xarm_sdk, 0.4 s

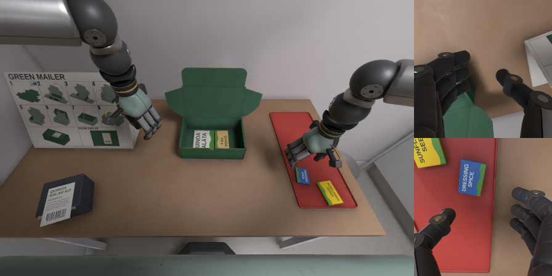R 432 -335 899, 0 -1 -100, -7 100 -1, 73, tips 0 -46 145, 23 45 147, 0 44 146, -23 45 147. L 489 199 995, 1 1 -100, 45 89 1, 34, tips 0 27 145, 23 -25 146, 0 -25 147, -23 -25 147. Base. Head 0 52. Camera 130 -1 1406, 61 0 -79, 0 -100 0
right.set_servo_cartesian([432.4, -335.5, 898.5, -179.7, 0.2, -175.7])
right.set_gripper_position(491)
right.move_thumb(0.0, -46.2, 144.7)
right.move_index(23.0, 44.5, 146.8)
right.move_middle(0.0, 44.4, 146.4)
right.move_ring(-23.0, 44.5, 146.8)
left.set_servo_cartesian([488.9, 199.2, 995.1, 179.5, 0.2, 153.1])
left.set_gripper_position(228)
left.move_thumb(0.0, 26.5, 145.2)
left.move_index(23.0, -24.9, 146.3)
left.move_middle(0.0, -25.0, 147.0)
left.move_ring(-23.0, -25.0, 147.0)
base.move(0.0, 0.0, 0.0)
head.move(-0.1, 52.1)

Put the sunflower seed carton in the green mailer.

right.set_servo_cartesian([366.0, -403.9, 881.7, -179.6, -0.1, -172.8])
right.set_gripper_position(496)
right.move_thumb(0.0, -46.7, 144.7)
right.move_index(23.0, 44.6, 146.8)
right.move_middle(0.0, 44.8, 146.4)
right.move_ring(-23.0, 44.6, 146.8)
left.set_servo_cartesian([488.5, 199.0, 995.2, 179.5, 0.2, 153.1])
left.set_gripper_position(227)
left.move_thumb(0.0, 27.0, 145.3)
left.move_index(23.0, -25.0, 146.3)
left.move_middle(0.0, -24.9, 147.1)
left.move_ring(-23.0, -24.1, 146.2)
